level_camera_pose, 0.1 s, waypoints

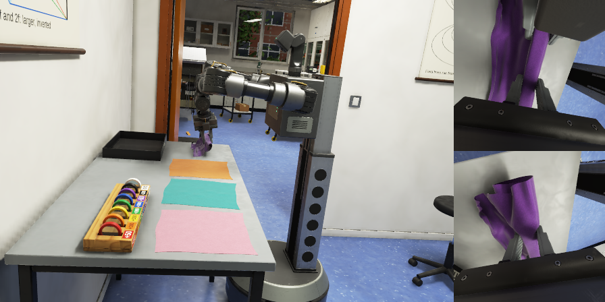R -71 403 1847, 23 95 -20, 97 -20 12, 27. L -61 402 1762, 17 96 24, 97 -20 12, 26. Base. Camera 464, 2 25 97, 100 -9 0
R482601712523595480597480512027 L485601691517596524597480512026 B500500500

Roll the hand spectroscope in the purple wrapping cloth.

R482596712534592481594468509022 L484596690529592525594468509022
